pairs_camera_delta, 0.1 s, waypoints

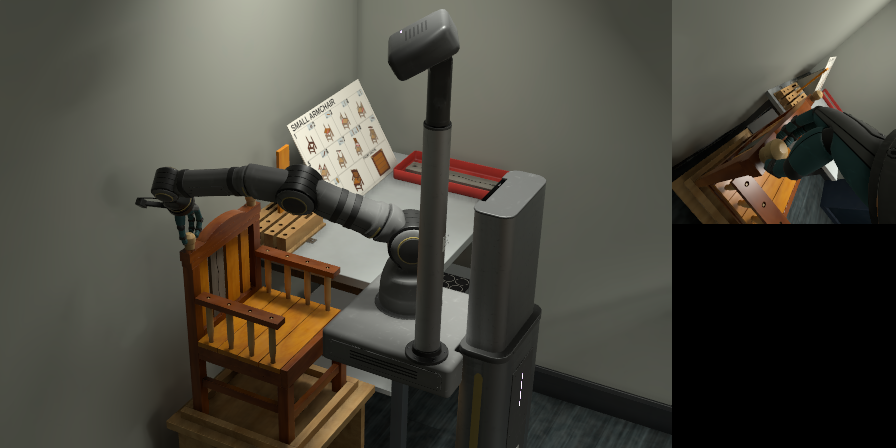R -348 29 2592, -1 88 47, 34 -44 83, 30, tips 13 18 104, 18 61 105, 4 61 106. Base. Camera 1782, 0 -88 -47

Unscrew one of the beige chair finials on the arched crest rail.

position x=+2 y=+2 z=+0 rotation rx=+0.3 ry=+7.1 rz=+3.3 grip=-1 thumb thumb_x=+0 thumb_y=+0 thumb_z=+0 index index_x=+0 index_y=-1 index_z=+0 middle middle_x=+0 middle_y=+0 middle_z=+0 | base forward=+0 left=+0 turn_left=+0.0
